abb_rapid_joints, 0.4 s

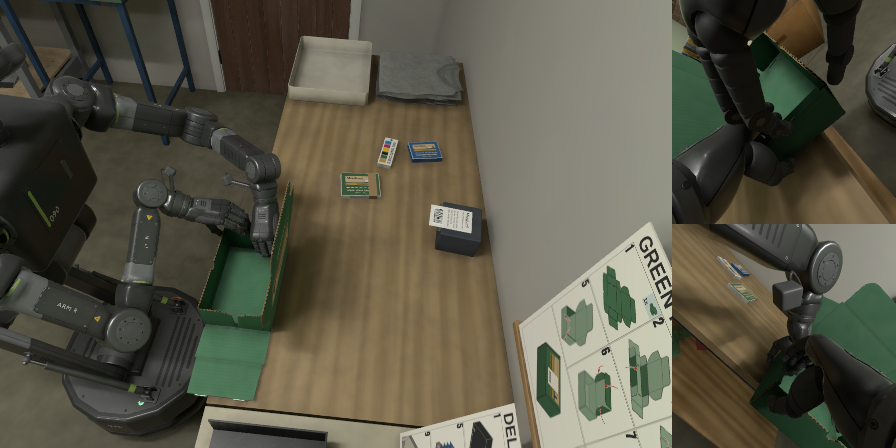R joints 42 1 -71 114 -15 -100 57, 406 98 881, 35 1 -94, 92 19 35, 58, tips 15 11 124, 21 82 125, 3 84 125, -12 83 122, -27 85 110. L joints 54 31 -52 90 75 -75 -53, 498 97 820, 18 7 -98, 5 100 8, 19, tips 16 -31 123, 20 -65 125, 4 -65 124, -12 -64 121, -28 -66 109. Torso joints 264. Base. Camera 700 -602 1822, -2 62 -78, 100 9 4
T_ROB_R: MoveAbsJ [42.3,0.8,-71.2,114.3,-15.0,-100.3,57.2], vmax, fine, tool0;
T_ROB_R: g_MoveTo 57.5;
T_ROB_R: Set_thumb [15.3,10.9,123.9];
T_ROB_R: Set_index [20.8,82.5,125.0];
T_ROB_R: Set_middle [3.5,84.4,125.2];
T_ROB_R: Set_ring [-12.4,82.8,121.7];
T_ROB_R: Set_little [-27.1,85.4,109.6];
T_ROB_L: MoveAbsJ [54.3,31.3,-52.3,90.1,75.4,-74.6,-53.4], vmax, fine, tool0;
T_ROB_L: g_MoveTo 18.6;
T_ROB_L: Set_thumb [15.6,-31.2,123.1];
T_ROB_L: Set_index [20.1,-64.7,124.9];
T_ROB_L: Set_middle [3.8,-64.8,124.3];
T_ROB_L: Set_ring [-12.2,-63.7,120.8];
T_ROB_L: Set_little [-28.0,-65.9,109.4];
Set_torso [264.2];
Set_base [0.0,0.0,0.0];

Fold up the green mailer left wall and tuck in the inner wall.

T_ROB_R: MoveAbsJ [42.9,0.1,-69.2,114.2,-12.0,-102.2,55.6], vmax, fine, tool0;
T_ROB_R: g_MoveTo 54.5;
T_ROB_R: Set_thumb [15.4,10.9,123.9];
T_ROB_R: Set_index [20.7,82.7,125.0];
T_ROB_R: Set_middle [5.5,77.3,127.5];
T_ROB_R: Set_ring [-12.4,82.9,121.7];
T_ROB_L: MoveAbsJ [54.4,31.3,-52.3,90.0,75.4,-74.7,-53.4], vmax, fine, tool0;
T_ROB_L: g_MoveTo 40.0;
T_ROB_L: Set_thumb [15.3,-19.8,123.7];
T_ROB_L: Set_index [21.8,-77.3,125.2];
T_ROB_L: Set_middle [3.7,-73.6,124.8];
T_ROB_L: Set_ring [-12.2,-74.6,121.4];
T_ROB_L: Set_little [-27.6,-77.2,109.4];
Set_base [-0.1,0.1,0.0];
